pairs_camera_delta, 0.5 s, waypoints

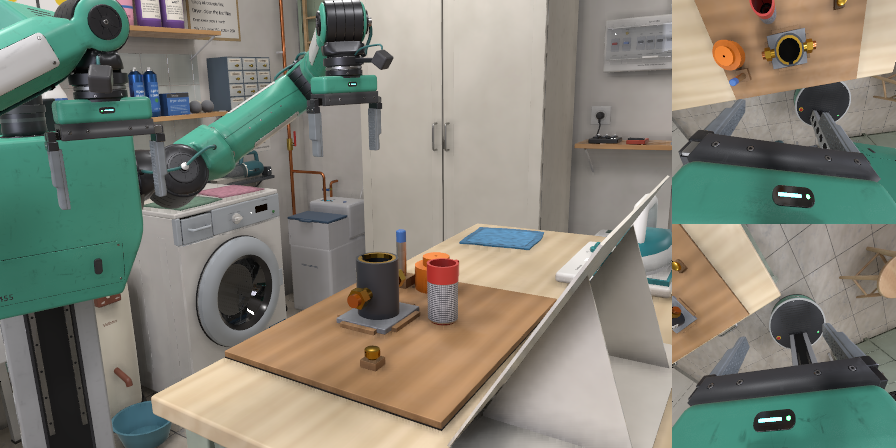R -290 -41 757, 4 97 23, -84 16 -52, 110. L 19 -137 1023, 4 97 23, -84 16 -52, 110. Camera 413, -5 -97 -23

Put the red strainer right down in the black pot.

R: position x=+0 y=+0 z=+0 | L: position x=+21 y=+19 z=-7 rotation rx=+0.4 ry=+9.6 rz=+2.4 grip=-34
